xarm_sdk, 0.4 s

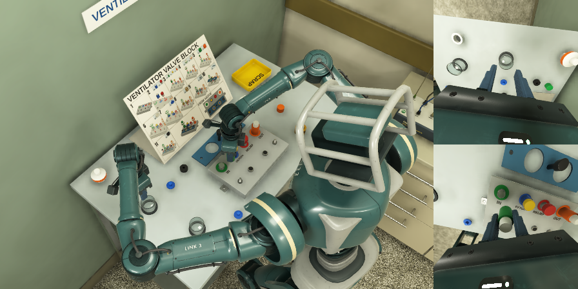R 399 68 123, -1 -1 -100, 70 -71 1, 29. L 443 400 150, 0 1 -100, 99 13 0, 39. Base. Camera -213 564 1299, 47 -33 -82, -59 -81 -1
right.set_servo_cartesian([398.8, 67.6, 122.9, 179.6, 0.8, 44.7])
right.set_gripper_position(221)
left.set_servo_cartesian([443.4, 400.4, 150.4, -179.8, -0.4, 97.5])
left.set_gripper_position(299)
base.move(0.0, 0.0, 0.0)

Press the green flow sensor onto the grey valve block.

right.set_servo_cartesian([418.9, 93.9, 96.8, 179.7, 0.0, 44.8])
right.set_gripper_position(142)
left.set_servo_cartesian([443.7, 400.0, 150.2, -179.8, -0.4, 97.5])
base.move(-0.1, 0.0, 0.0)
